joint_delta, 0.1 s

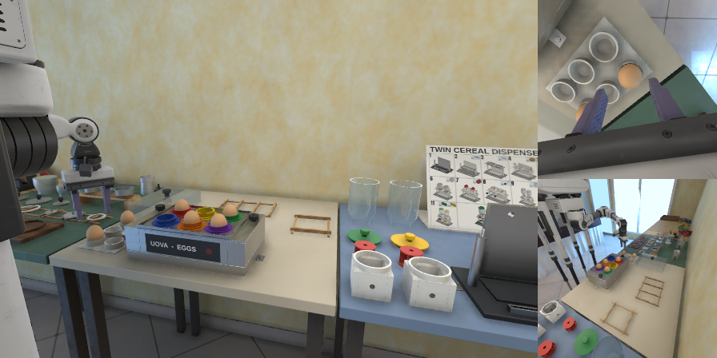R joints -97 98 95 131 87 81 89, 548 195 99, 0 0 -100, -85 52 0, 57. Torso joints 649. Base. Camera -29 -446 370, 94 23 -23, 24 -97 1

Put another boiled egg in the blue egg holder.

R498496516496518493494500 B500500500
